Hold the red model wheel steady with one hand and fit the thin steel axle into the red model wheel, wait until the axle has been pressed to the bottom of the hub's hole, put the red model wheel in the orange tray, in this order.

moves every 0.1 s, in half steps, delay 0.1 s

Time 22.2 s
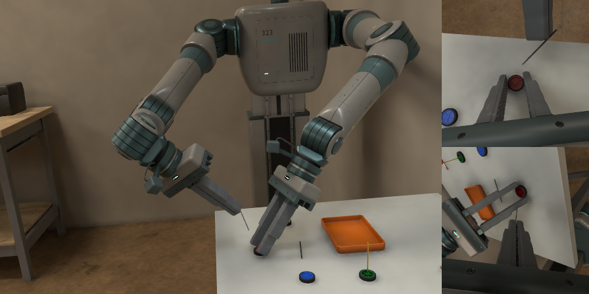C515 R503591457569570521431552551001e450550529 L512611450445582483471500596029e604514513

R527500471568566517500
R527504471566564517500
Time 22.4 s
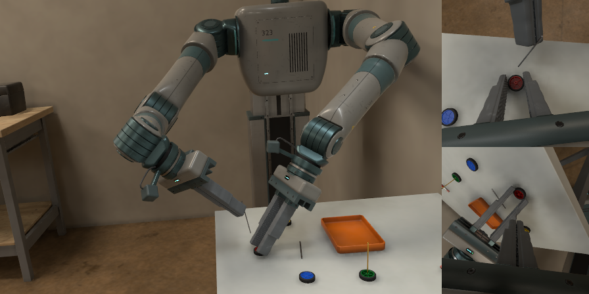C515 R505591454569569521442537572001e453548526 L512611450445582483471500596029e604514513

R528510475558558518500
R528516481548548515500
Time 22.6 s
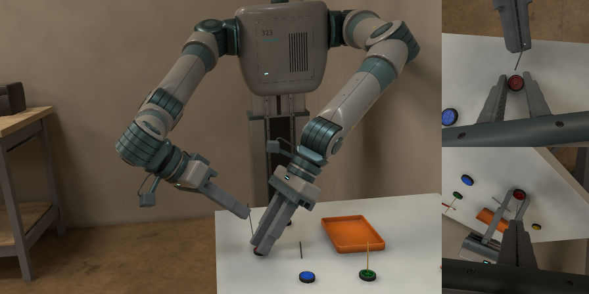C515 R507591452570568522452523584001e458545523 L512611450445582483471500596029e604514513

R527520491529530509500
R526522499515516505500
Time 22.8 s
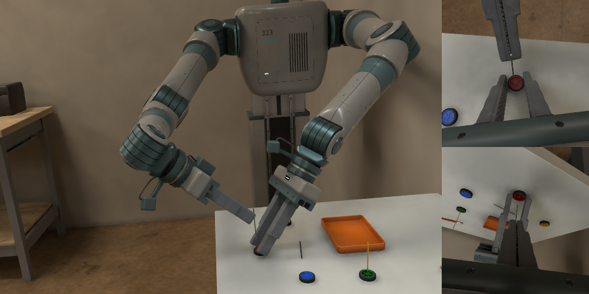C515 R509592450570568522465507593001e461543521 L512611450445582483471500596029e604514513

R519516504
hold
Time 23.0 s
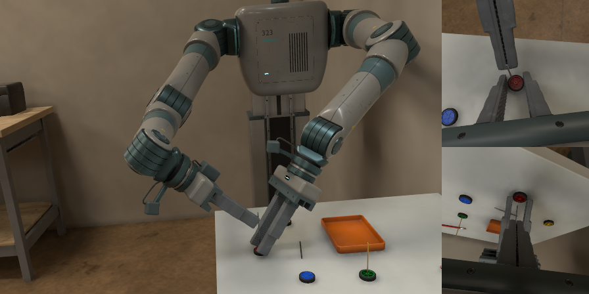C515 R511595449570568522470501595001e464543520 L512611450445582483471500596029e604514513

hold
hold
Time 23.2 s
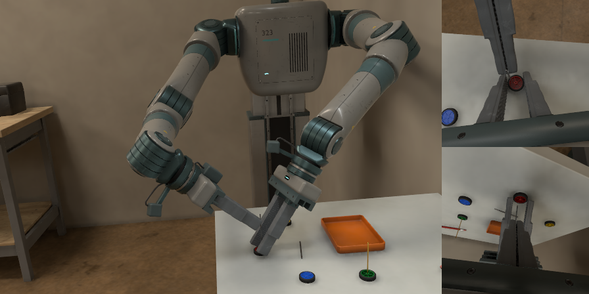C515 R512596449570568521471500596001e464543520 L512611450445582483471500596029e604514513

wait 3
R503496508
hold
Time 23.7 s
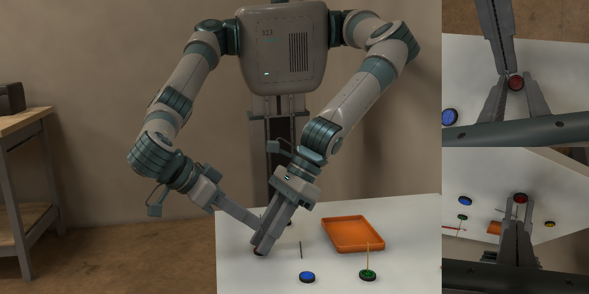C515 R512596449570568521471500596001e464544520 L512611450445582483471500596029e604514513

hold
hold
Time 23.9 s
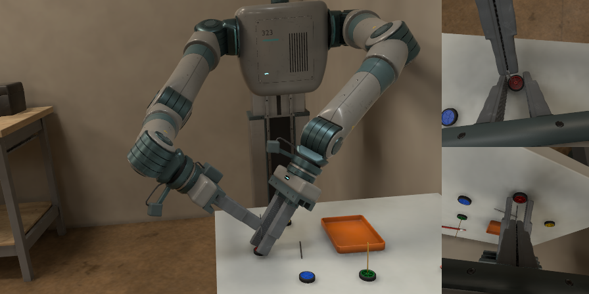C515 R512596449570568521471500596001e464544521 L512611450445582483471500596029e604514513

hold
R501502506
R497508506502500502500
R497512506
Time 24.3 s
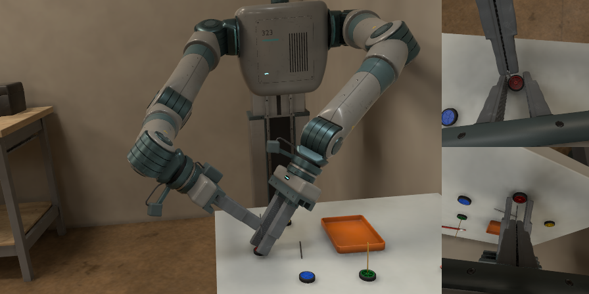C515 R512596449570568521471500596001e463544521 L512611450445582483471500596029e604514513

R497508506
hold
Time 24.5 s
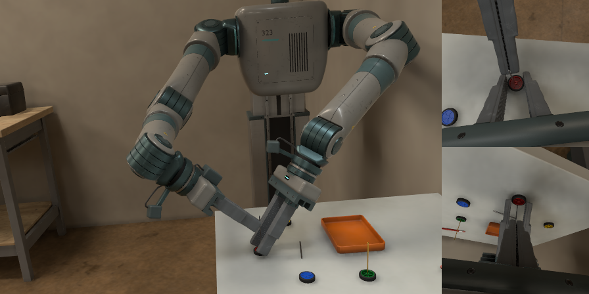C515 R512597450570568522471499596001e464544520 L512611450445582483471500596029e604514513

hold
R501498506
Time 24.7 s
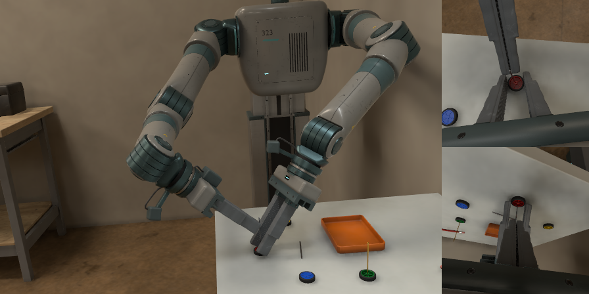C515 R511598450570568522471499596001e464544520 L512611450445582483471500596029e604514513

hold
R503498506
hold
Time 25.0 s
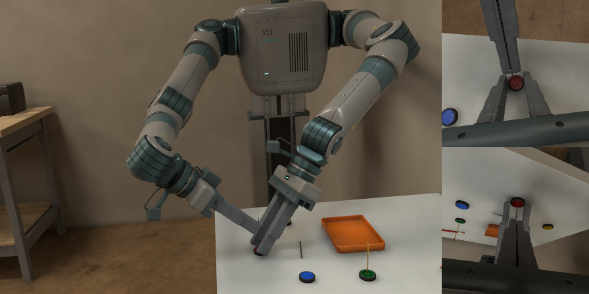C515 R511598450570568522471499596001e464544521 L512611450445582483471500596029e604514513

hold
R503498506
R503500506
hold
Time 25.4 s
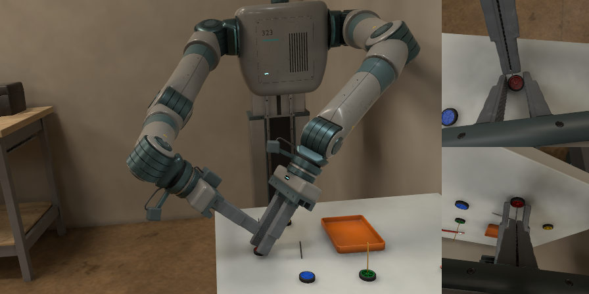C515 R511598450570568522471499596001e464544521 L512611450445582483471500596029e604514513

R502502504
hold
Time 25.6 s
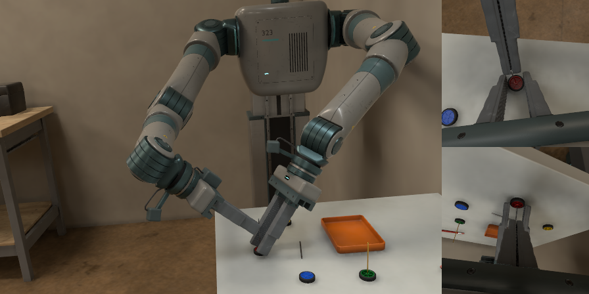C515 R511599450570568522471499596001e464544521 L512611450445582483471500596029e604514513

R502502504
R503504506
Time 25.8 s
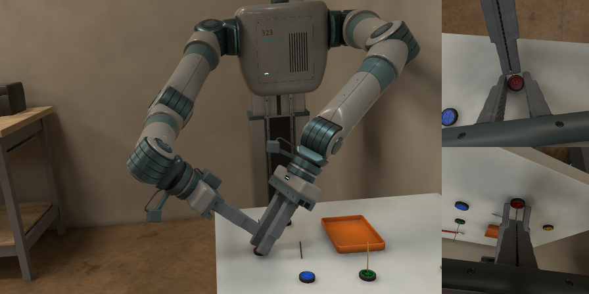C515 R511599450570568522471499596001e465544520 L512611450445582483471500596029e604514513

R503506506
R503506506
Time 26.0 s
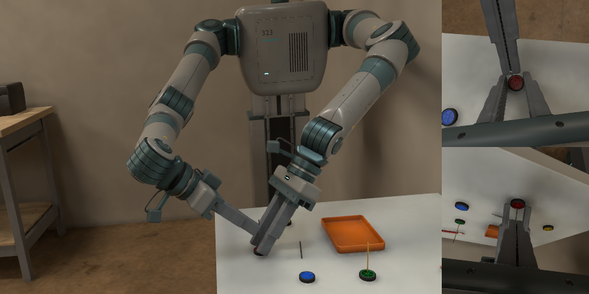C515 R511599450570568522471499596001e465544520 L512611450445582483471500596029e604514513

R503506506
hold
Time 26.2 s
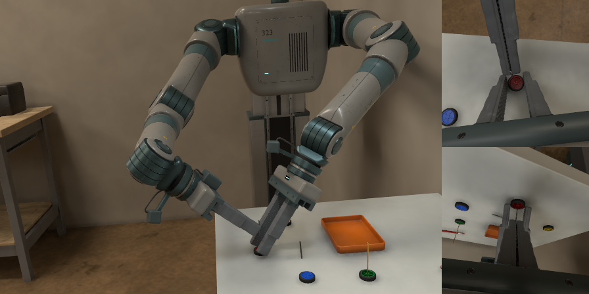C515 R511599450570568522471499596001e465544520 L512611450445582483471500596029e604515513

hold
R503504506500500502515
R503502506
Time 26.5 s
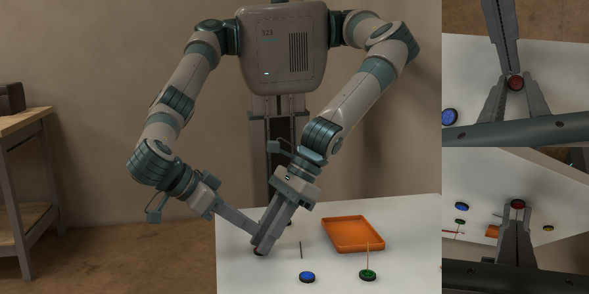C515 R511599450570568522471499596001e465543520 L512611450445582483471500596029e603515513

R503500506
R503490506
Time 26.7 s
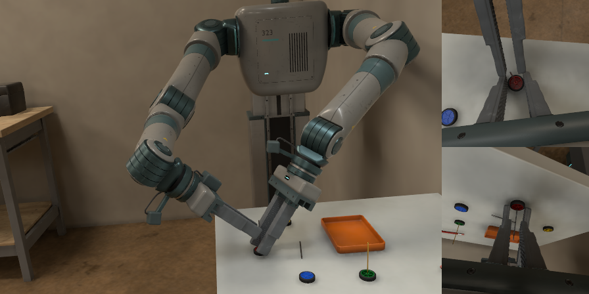C515 R511600450570568522471499596015e466544520 L512611450445582483471500596029e603515513

R503490508
R507492507
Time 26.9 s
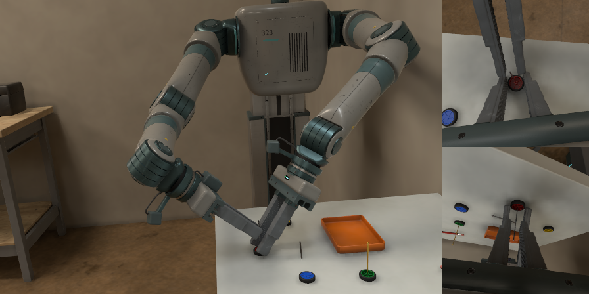C515 R511600450570568522471499596016e465544520 L512611450445582483471500596029e604514513

R511496509
R515496509
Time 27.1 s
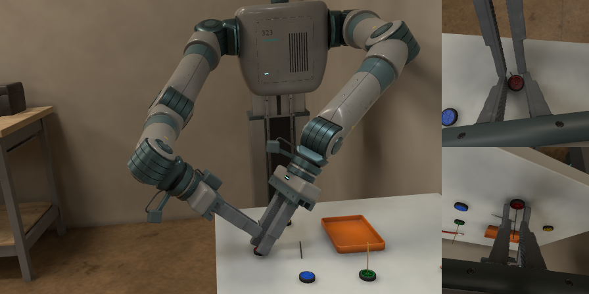C515 R512600450570568522471499596016e465544521 L512611450445582483471500596029e604514513

R515496509
R513496507
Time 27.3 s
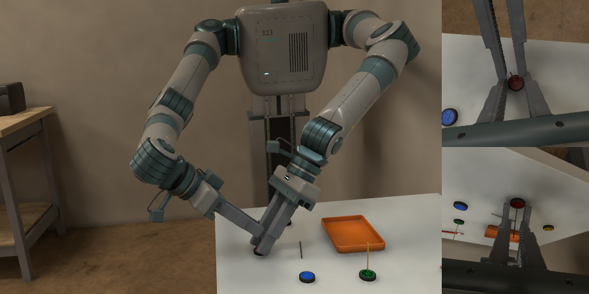C515 R513600450570568522471499596016e464545521 L512611450445582483471500596029e604514513

R509496507
hold
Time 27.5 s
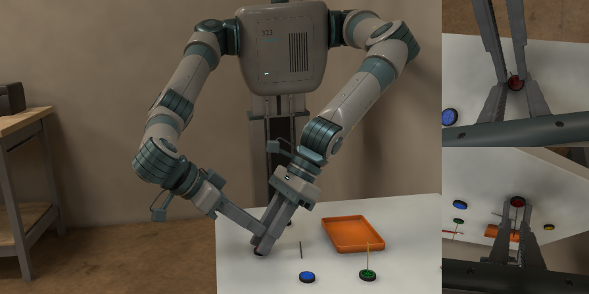C515 R514599450570568522471499596016e464546521 L512611450445582483471500596029e604514513

hold
hold
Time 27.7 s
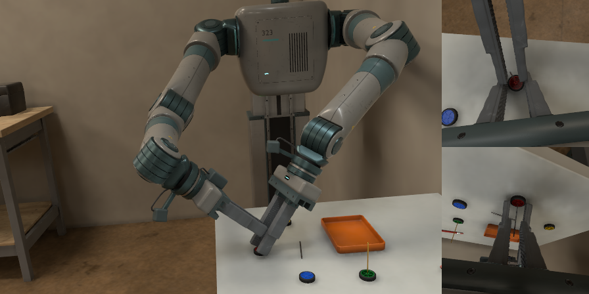C515 R514599451570568522471499596016e464546521 L512611450445582483471500596029e604514513

R502496504500500500484
hold
hold
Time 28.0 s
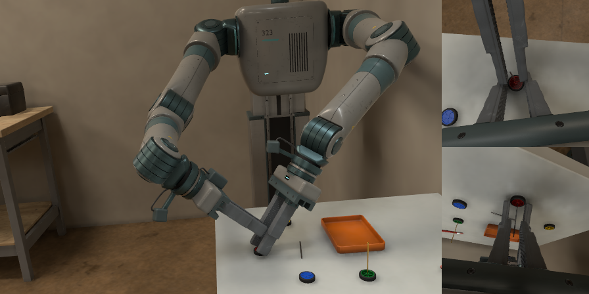C515 R514599451570568522471499596016e464546521 L512611450445582483471500596029e604514513

hold
hold
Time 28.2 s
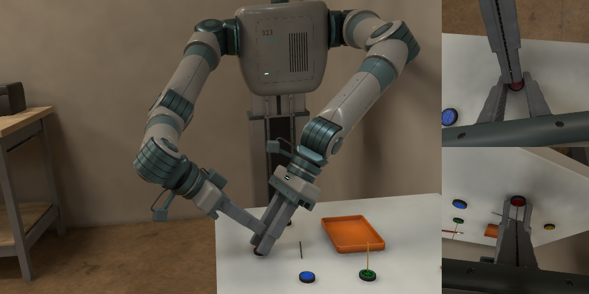C515 R514599451570568522471499596001e464546521 L512611450445582483471500596029e604514513

hold
R503502506
R503506506
R503510506
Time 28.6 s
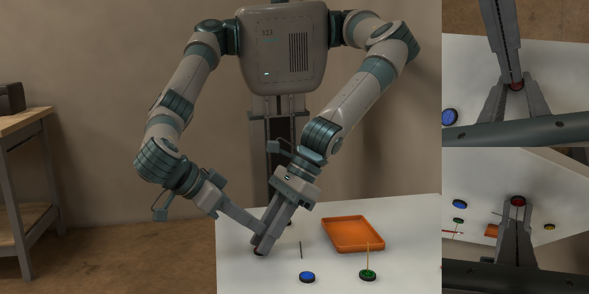C515 R514599451570568522471499596001e464546521 L512611450445582483471500596029e604514513

R503514506
R503518506
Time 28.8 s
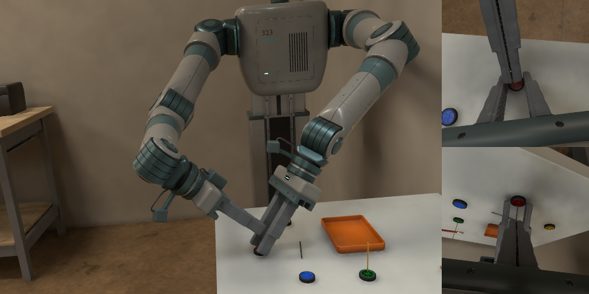C515 R514599451570568522471499596001e465546521 L512611450445582483471500596029e604515513

R503522506
R503524506
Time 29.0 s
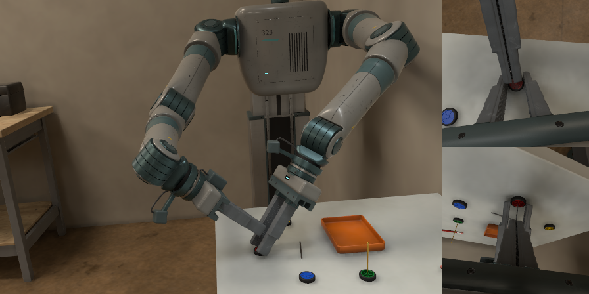C515 R514600451570568522471499596001e465545521 L512611450445582483471500596029e603515513

R503526506
R503526506
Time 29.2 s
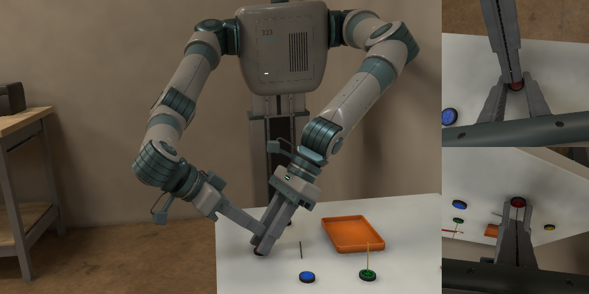C515 R514600450571567522471499596001e466545521 L512611450445582483471500596029e603515513

hold
hold
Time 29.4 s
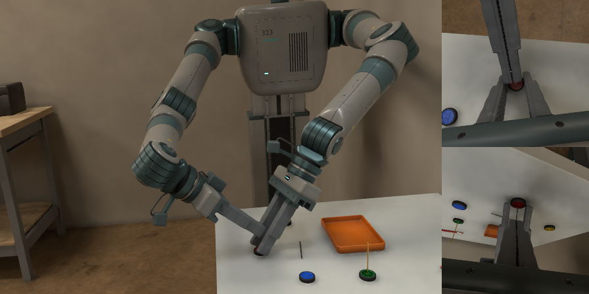C515 R514601450571567522471499596001e466545520 L512611450445582483471500596029e603515513

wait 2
R503516506
R503510506
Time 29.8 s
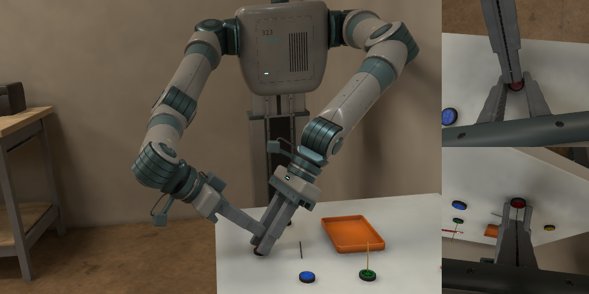C515 R514601450571567522471499596001e467544520 L512611450445582483471500596029e603515513

R503504506
R503498506
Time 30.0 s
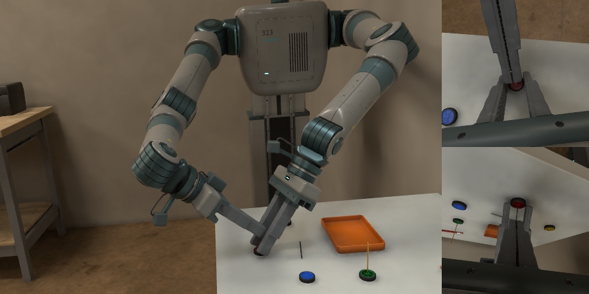C515 R514601450571567522471499596001e466545520 L512611450445582483471500596029e603515513

R503496506
R503492506
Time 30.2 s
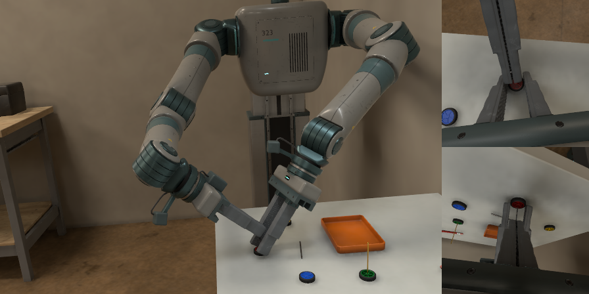C515 R514601451570568522471499596001e466545521 L512611450445582484471500596029e603515513

R503490506
hold
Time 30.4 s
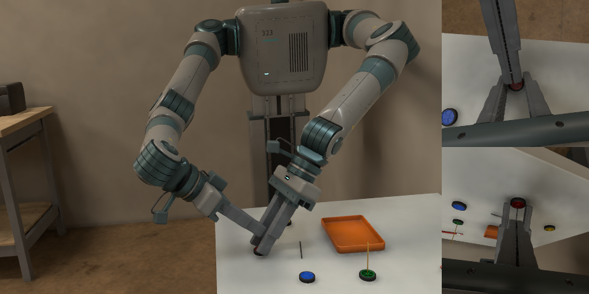C515 R514600451570568522471499596001e465546521 L512611450445582484471500596029e604514513

hold
hold
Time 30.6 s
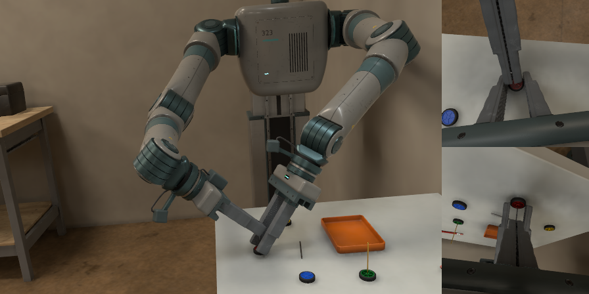C515 R514600451570568522471499596001e464546521 L512610450445582483471500596029e604514513

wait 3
L502498504
hold
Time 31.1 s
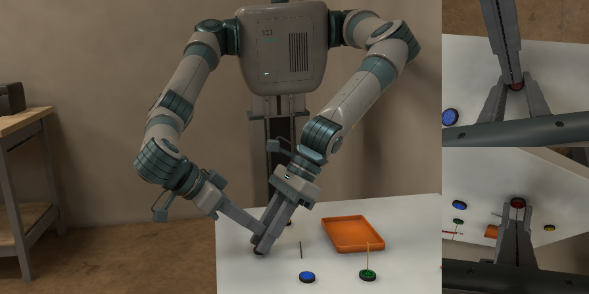C515 R514600451570568522471499596001e464546522 L512610450445582483471500596029e604514513

hold
hold
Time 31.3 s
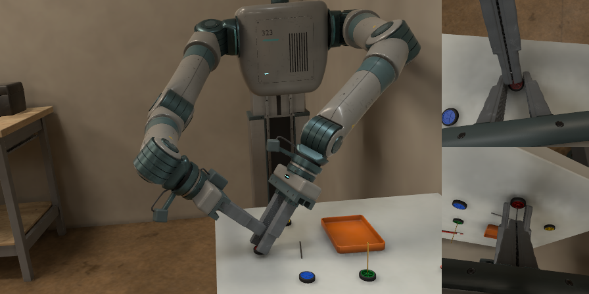C515 R514600451570568522471499596001e464546521 L512610450445582483471500596029e604514513

L502498504
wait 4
L502498502500500500515
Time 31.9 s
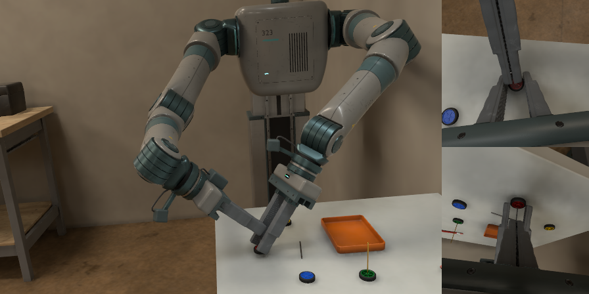C515 R514600451570568522471499596001e464546521 L512610450445582483471500596029e604514513

hold
L500496502
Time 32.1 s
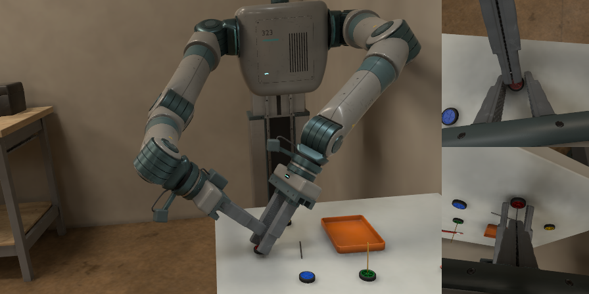C515 R514600451570568522471499596001e464546521 L512610450445582483471500596044e604514513

hold
hold
hold
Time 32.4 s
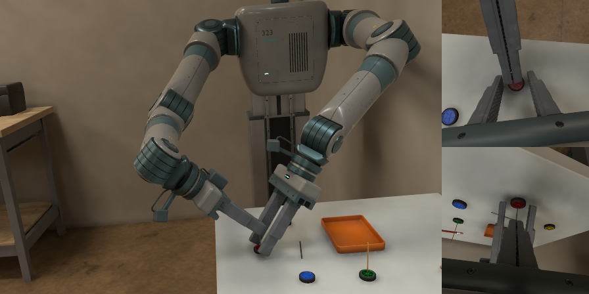C515 R514600451570568522471499596001e464546521 L512610450445582484471500596044e604514513

L511490509
L526476517
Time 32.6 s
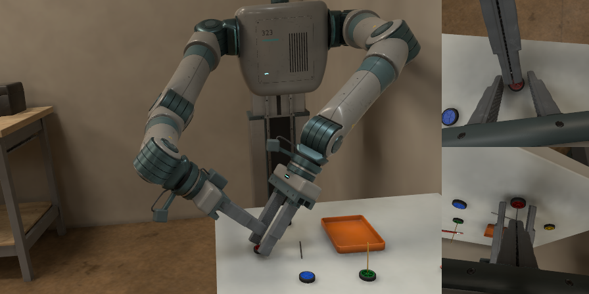C515 R514600451570568522471499596001e464546521 L512610450445582483471500596044e604514513

L544458534501506494500
L556442555503514486500
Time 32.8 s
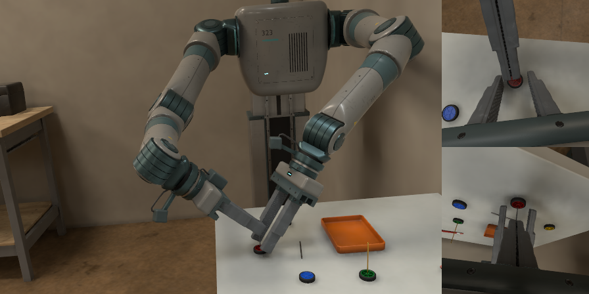C515 R514600451570568522471499596001e464546521 L514608451445582483471500596044e606512513

L560432574506522475500
L555430591507526469500
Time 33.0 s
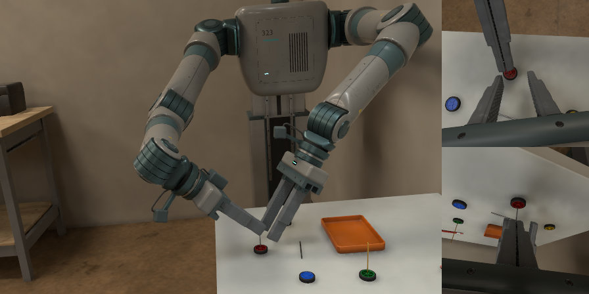C515 R514600451570568522471499596001e464546521 L519604456448584486475501597044e610505512

L551430601507530465500e495386511
R500496504 L545434610506530463500
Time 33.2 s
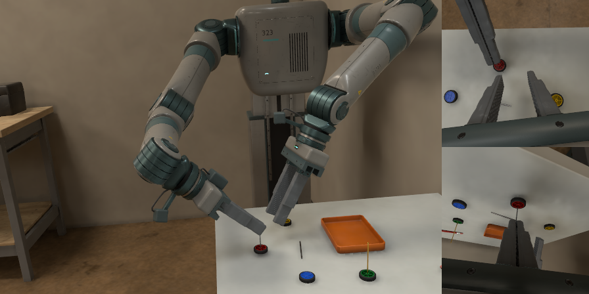C515 R514600451570568522471499596001e464546521 L523598463455589491483501598044e612495512

R507484505 L542438616504530463500
R517464508 L538440619504530461500
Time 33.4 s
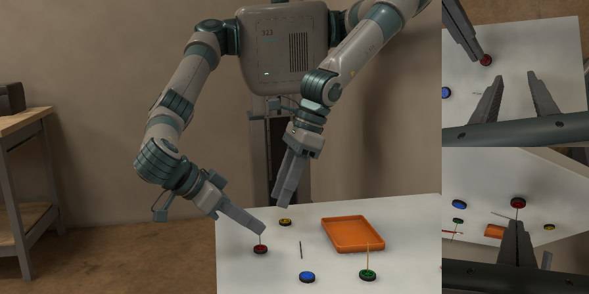C515 R514600451570568522471499596001e464546521 L527592472464593496491501600044e611484514

R539448512 L536442619502532462500
R570442519 L532444619500532462500e446402538
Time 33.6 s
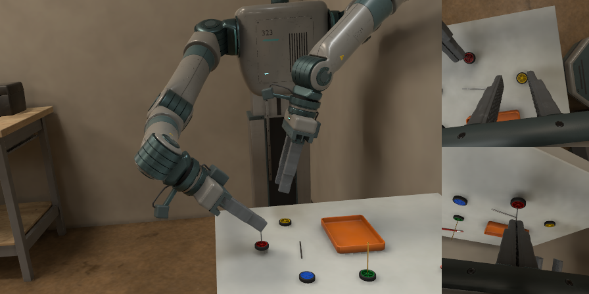C515 R515597451570568522471499596001e464546522 L530587482473596499500501600044e609474516

R597450524 L529450612498530464500
R613462529 L524460596497526468500
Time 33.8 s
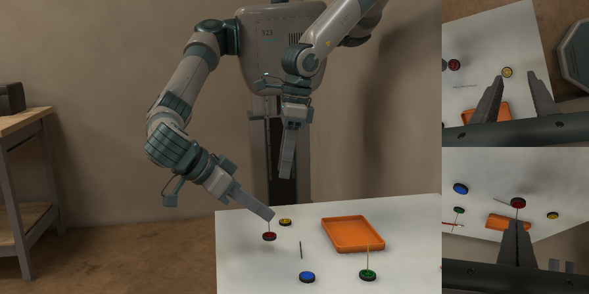C515 R521592452570568522471499596001e463547522 L532583491484599500509501600044e605465519

R619474528 L520468574497522474500
R621488528 L514478555498516480500
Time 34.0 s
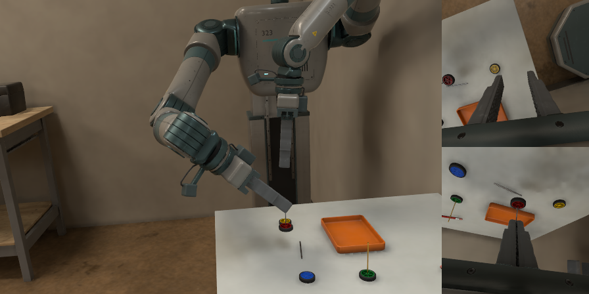C515 R531589454569569522471499596001e465549523 L534580499493600500517501599044e600457523

R623502528 L510486535501510486500
R621514528 L506492519
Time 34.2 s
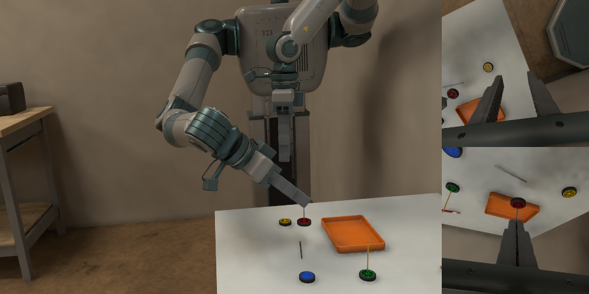C515 R541588456569568522471499596001e468551523 L535578503498600499521501598044e596453526

R611524527
R591530523e559524504
